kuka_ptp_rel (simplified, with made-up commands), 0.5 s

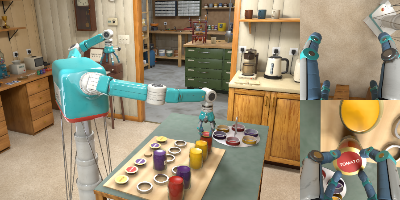R joints 65 60 -66 47 90 -82 -94, 553 -525 960, 0 0 -100, -6 100 0, 51, tips 0 -32 122, 33 0 122, 0 32 122, -33 0 123. L joints 47 91 -16 111 -72 114 -52, 345 439 1204, 0 0 -100, 0 -100 0, 126, tips 0 73 123, 73 0 123, 0 -73 123, -73 0 123. Torso joints 522. Base. Camera -334 -1674 1645, 41 85 -33, 90 -44 -3

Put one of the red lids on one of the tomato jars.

R: PTP_REL {A1 0.53, A2 -0.16, A3 -2.14, A4 -0.59, A5 1.48, A6 1.08, A7 -0.30}
R: GRIP(70.5)
R: SET_thumb({thumb_x 0.0, thumb_y -14.5, thumb_z 2.3})
R: SET_index({index_x 18.6, index_y 0.0, index_z 3.2})
R: SET_middle({middle_x 0.0, middle_y 17.4, middle_z 3.0})
R: SET_ring({ring_x -18.7, ring_y 0.0, ring_z 3.4})
L: PTP_REL {A1 -0.42, A2 0.07, A3 0.03, A4 0.19, A5 -0.12, A6 -0.35, A7 -0.05}
SET_torso({t1 2.1})
